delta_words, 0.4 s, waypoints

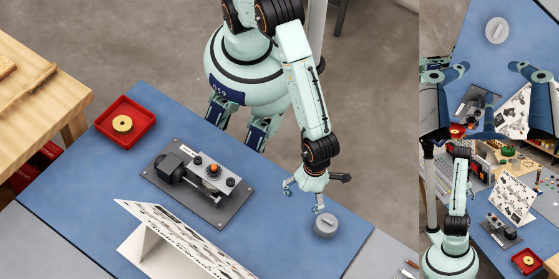R 270 1552 822, 0 100 -1, -61 -1 -79, 78, tips 0 -47 147, 40 23 147, -40 24 146. Base. Camera 1711, 0 84 55, 100 0 0

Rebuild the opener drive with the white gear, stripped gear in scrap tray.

R right 66 down 45 near 29 tipright 1 open 1t500500500i500500500m500500500 B500500500
